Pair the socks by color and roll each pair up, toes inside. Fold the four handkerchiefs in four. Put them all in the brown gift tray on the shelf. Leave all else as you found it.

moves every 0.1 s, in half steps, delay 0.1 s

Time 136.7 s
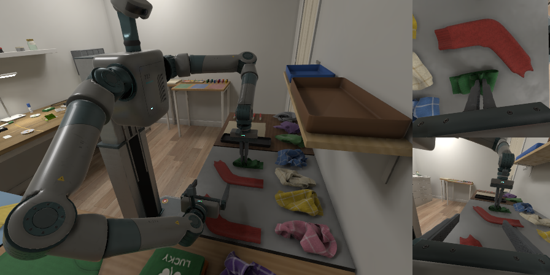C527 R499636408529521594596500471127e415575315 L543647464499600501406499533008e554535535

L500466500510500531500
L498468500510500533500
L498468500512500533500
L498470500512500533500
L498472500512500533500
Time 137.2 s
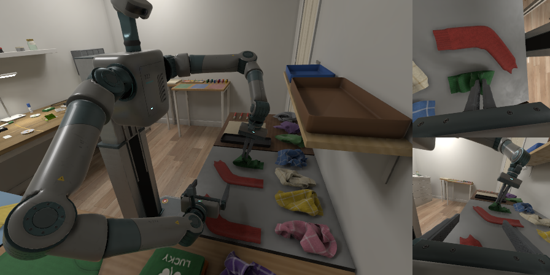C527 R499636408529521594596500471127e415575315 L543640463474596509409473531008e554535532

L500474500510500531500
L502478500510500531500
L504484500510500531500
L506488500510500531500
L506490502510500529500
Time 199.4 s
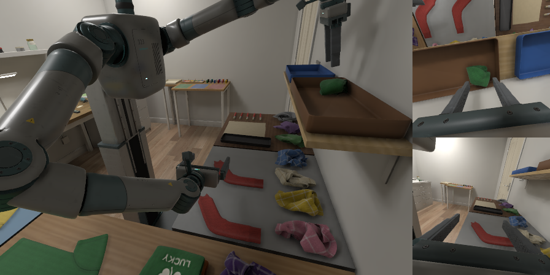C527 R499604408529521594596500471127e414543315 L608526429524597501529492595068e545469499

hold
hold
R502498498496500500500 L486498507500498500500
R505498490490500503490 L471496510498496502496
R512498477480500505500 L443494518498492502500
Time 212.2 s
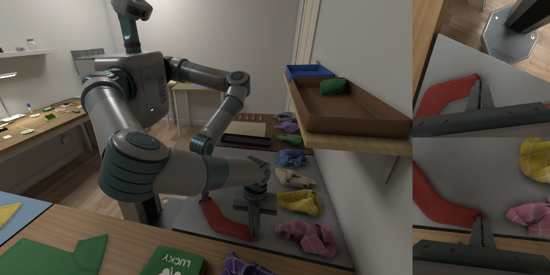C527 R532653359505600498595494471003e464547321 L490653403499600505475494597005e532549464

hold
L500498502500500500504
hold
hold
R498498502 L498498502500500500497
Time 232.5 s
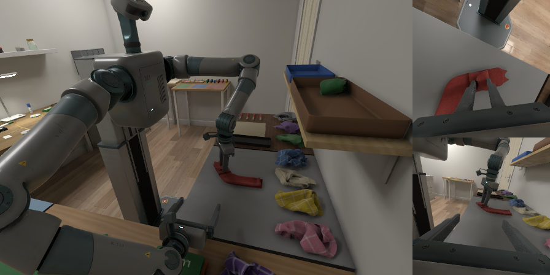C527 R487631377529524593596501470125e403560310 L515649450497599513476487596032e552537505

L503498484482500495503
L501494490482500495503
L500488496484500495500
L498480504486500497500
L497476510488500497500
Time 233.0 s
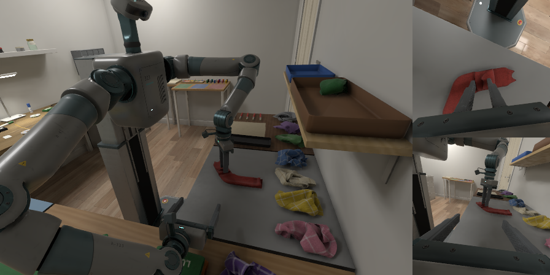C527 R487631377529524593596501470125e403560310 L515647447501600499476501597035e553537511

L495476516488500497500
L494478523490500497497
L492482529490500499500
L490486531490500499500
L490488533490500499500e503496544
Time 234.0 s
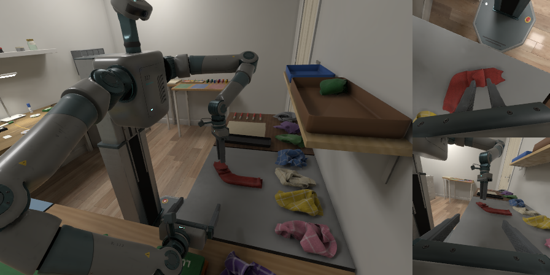C527 R487631377529524593596501470125e403560310 L513641457504599485476515596032e554535527

L498498504
hold
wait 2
L498498502498500500500
L496500506500500500500
L495504514502500500500
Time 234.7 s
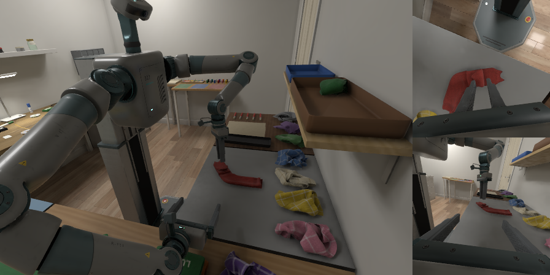C527 R487631377529524593596501470125e403560310 L512641457504599485476516596032e554535528

L492508525506500502503
L489512537510500503500
L487516545512500503500
L485518549512498503500
L487518545512498503500
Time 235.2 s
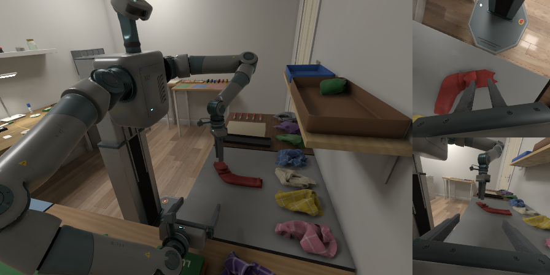C527 R487631377529524593596501470125e403560310 L510644465502600492475509597035e554536529

L489516537510500503500
L492518527508500503503e500504494
L495520514
L496520506
L498520502
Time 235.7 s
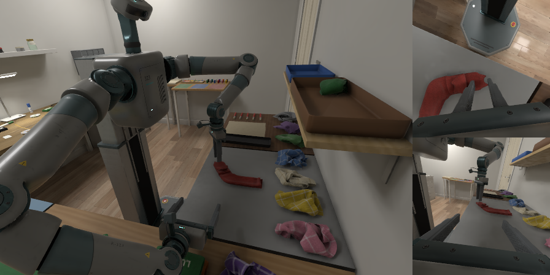C527 R487631377529524593596501470125e403560310 L509648470500600497475503597038e554538529

L498520502
L498520502
L498518502
L500514502502500500500
L500510502
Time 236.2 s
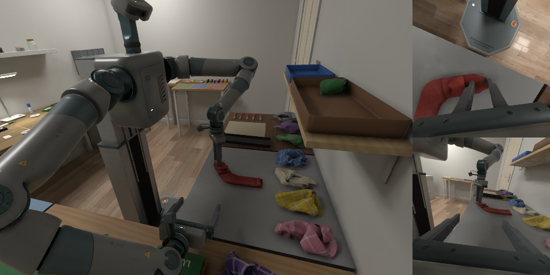C527 R487631377529524593596501470125e403560310 L509652470500600498475502597038e554542528

hold
hold
L498500502498500500497
hold
L498500502500500500500
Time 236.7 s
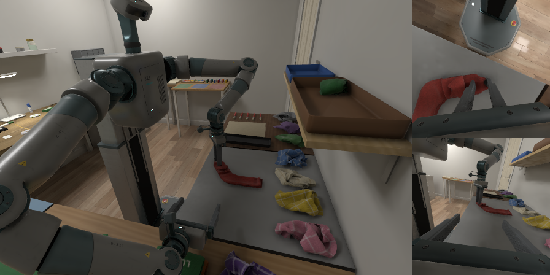C527 R487631377529524593596501470125e403560310 L509653470500600498475502597035e554543529

hold
hold
L500500500500500500497
L500500498500500500490
L500500496
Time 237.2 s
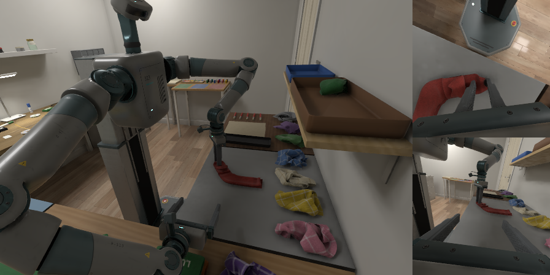C527 R487631377529524593596501470125e403560310 L509653469500600498475502597025e554543528

L500500496500502500495
L502500494
L502500494500502498494
L502500494502500500500
L500500494504500500496
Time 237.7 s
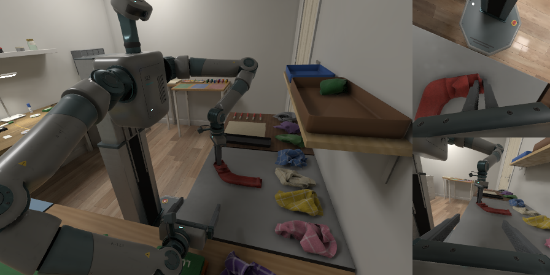C527 R487631377529524593596501470125e403560310 L509653468501600498476502597014e554543526

L502498494
L502498496506500502497
L502500496506500502500
L500500496506500502500
L500500496506500502500
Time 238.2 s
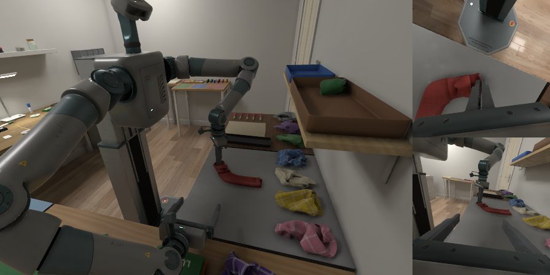C527 R487631377529524593596501470125e403560310 L510653466499600503476497597005e554541522

hold
hold
L500500500
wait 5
L500498502502500500500
L500496500
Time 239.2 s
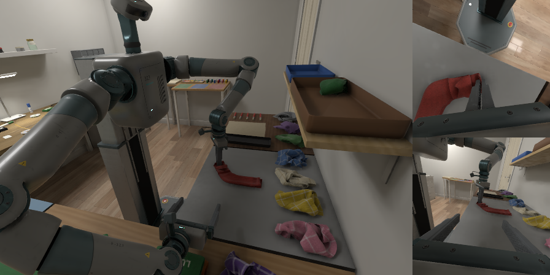C527 R487631377529524593596501470125e403560310 L510653466499600505476495597005e554541520

L500492500506500502500
L500482498512500503500
L502474496520500505500e494466446
L501470492527500506500e491466432
L503470488530498506500
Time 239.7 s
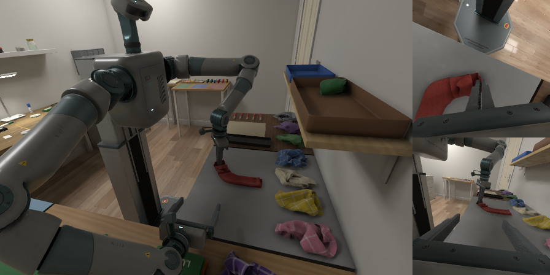C527 R487631377529524593596501470125e403560310 L510650465497599512476488596005e554538515

L503474486531498508500
L503478484531500508500
L503482484531500508500
L503484482531500508500
L503486482531500508500
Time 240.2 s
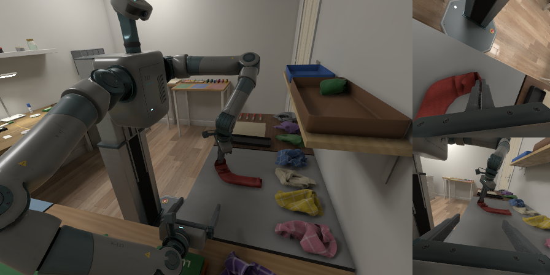C527 R487631377529524593596501470125e403559310 L511645461491592537477462590004e550535497

L503488482529500508500
L503494482527500506500
L505498480524500504500
L505504482522500504500
L505508482522500504500
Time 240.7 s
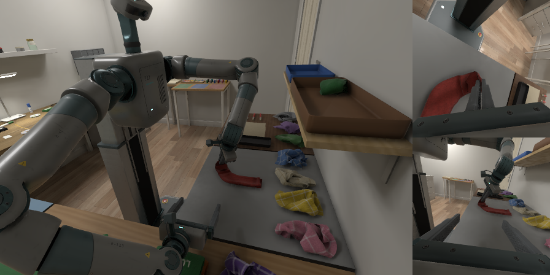C527 R487631377529524593596501470125e403559310 L512643456486582556479443579004e545540484

L505508482520500505500
L505508482520500505500
L505508482520502505500
L503508484518502505500
L501506486514500503500
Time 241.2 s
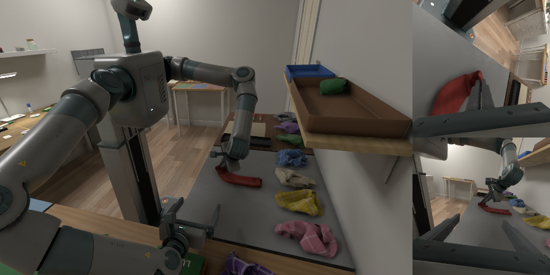C527 R487631377529524593596501470125e403559310 L513646452482571568482429569004e538549473

L501502492508500501500
L500500496504500500500
hold
hold
hold
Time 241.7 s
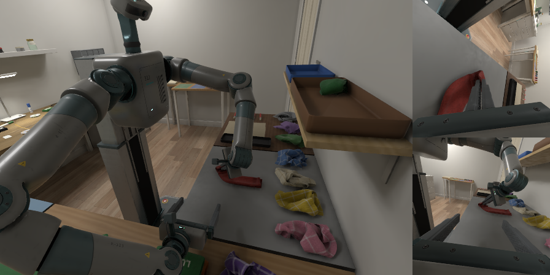C527 R487631377529524593596501470125e403559310 L514646450482567572483426565004e536551470

hold
L500500502494500498500
L500500500486500497506
L502500500473500494500e529478538
L502500498465500492507e538480559
L502502498461500491500
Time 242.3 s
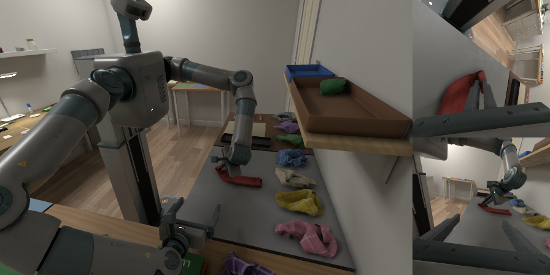C527 R487631377529524593596501470125e403559310 L514647449483572567482431570010e538549473

L502502496461500491506
L502502494461500491500
L499500492461500491505
L499500492459500491500
L500500494459500491505
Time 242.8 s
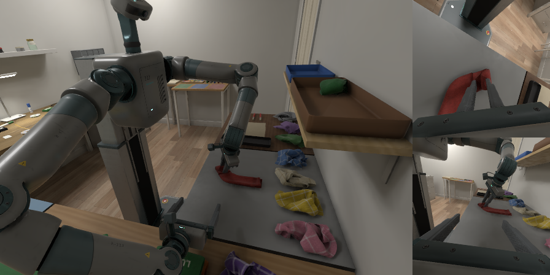C527 R487631377529524593596501470125e403559310 L514647448489590543478456587028e546543488

L500502496461500491500
L502502496461500491503
L502502496461500491500
L500502498461500491500
L498504500461500491500
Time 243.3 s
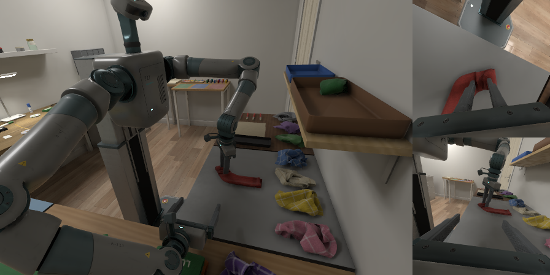C527 R487631377529524593596501470125e403559310 L515648446498599511476489596036e552539506

L498504500461500491503
L498504500461500493500
L498502500463500493500
L498496502471500494500
L498490502482500495500
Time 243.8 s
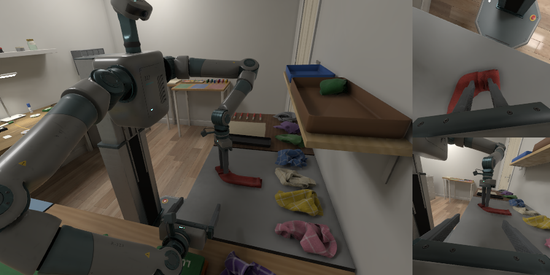C527 R487631377529524593596501470125e403560310 L515649446504598483476518595039e554545522

L498482502
L498478502500500500497
L498476502
L498476504504500502500
L497478512504500502500
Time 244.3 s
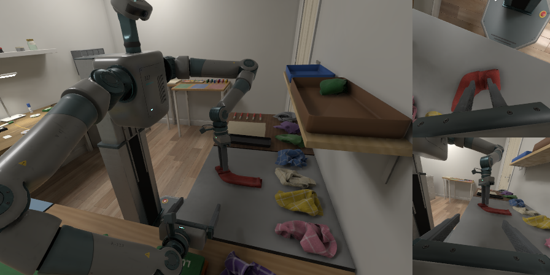C527 R487631377529524593596501470125e403560310 L515645446505597478476522595036e554543524

L495478520504500500497e502470500
L492484531504500500500e500478506
L491486537504500502500
L491490537504500502500
L492492529504500502500
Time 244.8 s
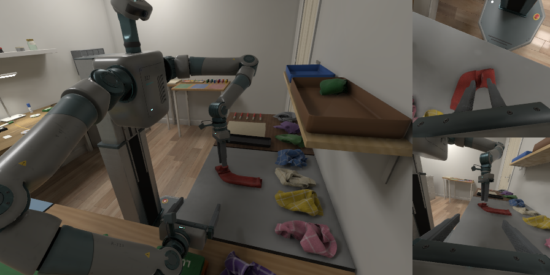C527 R487631377529524593596501470125e403559310 L514641451505598481476519595033e554538527

L493496519
L497496508
hold
hold
hold
hold
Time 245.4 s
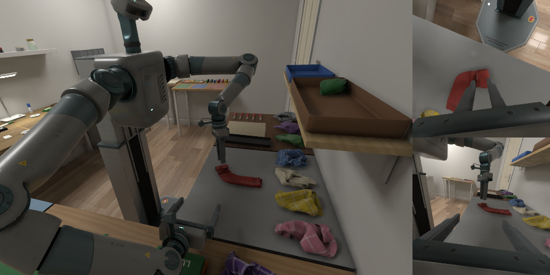C527 R487631377529524593596501470125e403559310 L513641454504598483476518595033e554538528

hold
L498502506
L499506512502498500500
L497512518
L497516520502498500500
L497522518502498500500
L499524514
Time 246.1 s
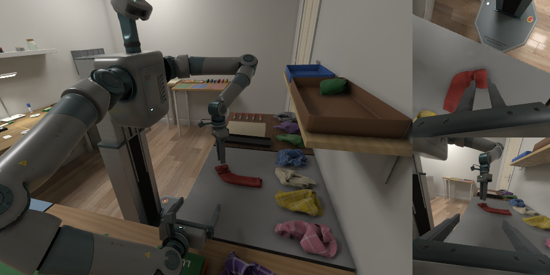C527 R487631377529524593596501470125e403559310 L513643457504599484475516595033e554540530

L499528508502500500500
L498528504502500500500
L498528502
L498524502
L498518502
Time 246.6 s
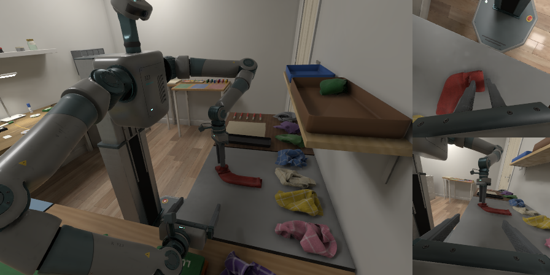C527 R487631377529524593596501470125e403559310 L513649458504599486475515596033e554545529

L498512502
L500506502500500500500
hold
hold
hold
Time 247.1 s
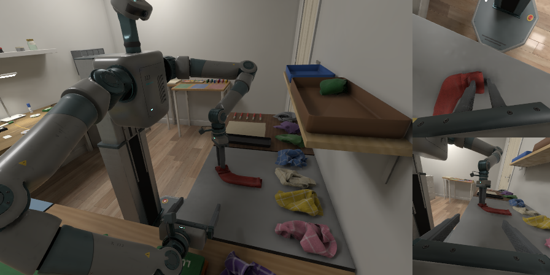C527 R487631377529524593596501470125e403559310 L513652458504599486475515596033e554547529

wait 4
L498500502
L498502502
L498506502
L498508502e499500490
Le499498490
L498498502
L498498502
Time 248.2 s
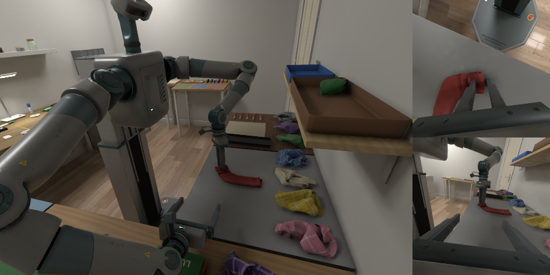C527 R487631377529524593596501470125e403560310 L513652458504599486475515596033e554547528

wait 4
L500500502500500500496
hold
L500500500498500500492
L500500498
L500500496496500500489
L500500496496500498500
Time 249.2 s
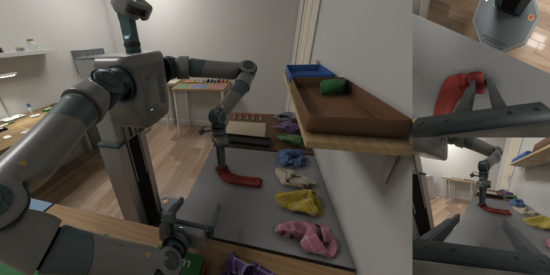C527 R487631377529524593596501470125e403560310 L513652457504599484475516595022e554546529

L498502498496500498495
L498500498500500500500
L500500498506500504497
L500500498514500505500
L500500498521500507497
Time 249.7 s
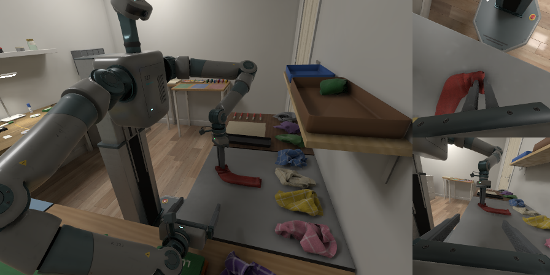C527 R487631377529524593596501470125e403560310 L513652456503599486474514596015e554546527

L500500496525500506500
L500500498527500506497
L500500498525500506500
L500500500520500505500
L500500500514500503500
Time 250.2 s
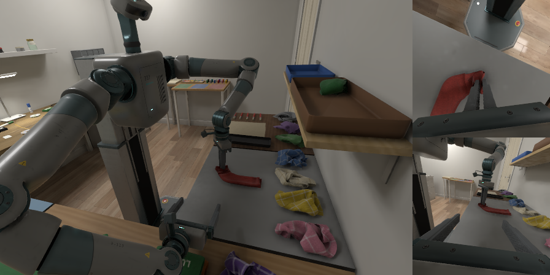C527 R487631377529524593596501470125e403560310 L513652455499600504474496597009e553541514

hold
hold
hold
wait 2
L498502500500500500497
hold
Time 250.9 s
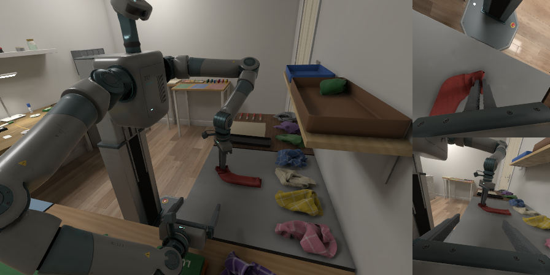C527 R487631377529524593596501470125e403559310 L513651455498600508474492596009e553541512

hold
L498502502498500500504
L498502502498500500495
L500502502500500500497
hold
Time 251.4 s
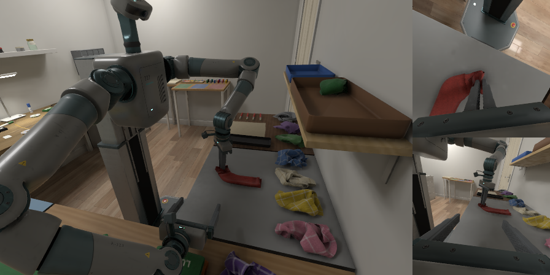C527 R487631377529524593596501470125e403559310 L513651455498600507474493596005e553541512

hold
hold
L498496502502500500508
L498490500504500502500
L500480496510500503500
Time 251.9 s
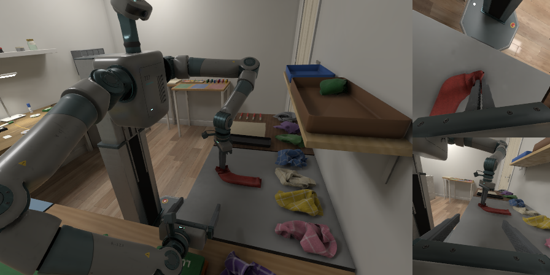C527 R487631377529524593596501470125e403560310 L513651455498600509474491596005e553540512

L502470494514500505500
L501466492520500505500
L501468490527500506500
L503470488531502508500
L503472484533502508500
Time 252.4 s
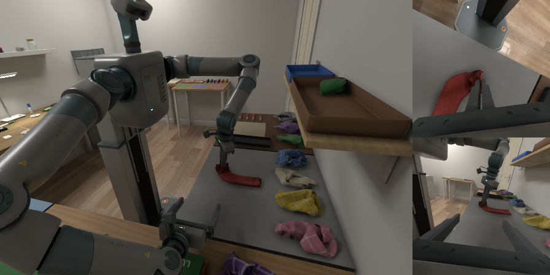C527 R487631377529524593596501470125e403559310 L514645453493597525475474593005e551536502

L505478482533500508500
L503484480533500508500
L504490478533500508500
L506496475533500508500
L506500473531500508500
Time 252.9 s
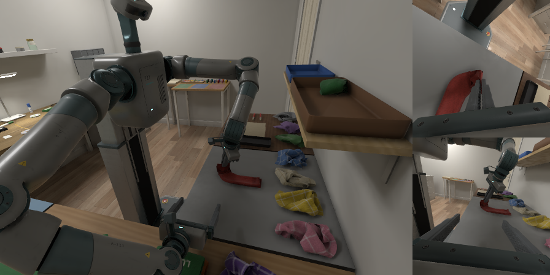C527 R487631377529524593596501470125e403559310 L515641448487587548478450584005e545539485

L506504473531500508500
L504506476527502506500
L505508480520502505500
L503510484516500503500
L503512488512500501500
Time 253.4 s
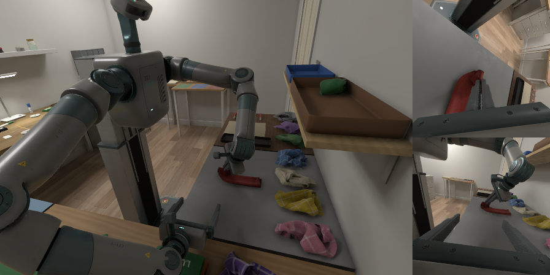C527 R487631377529524593596501470125e403559310 L517643442483575564481434572005e537548471

L503514488510500501500
L503514488510502501500
L503512488510500501500
L501512488510500501500
L501508492506500502500
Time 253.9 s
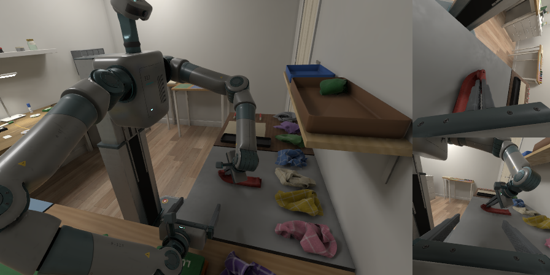C527 R487631377529524593596501470125e403559310 L518646439481569570482427566005e531555464

L500506496504500502500
L500502500
hold
hold
hold
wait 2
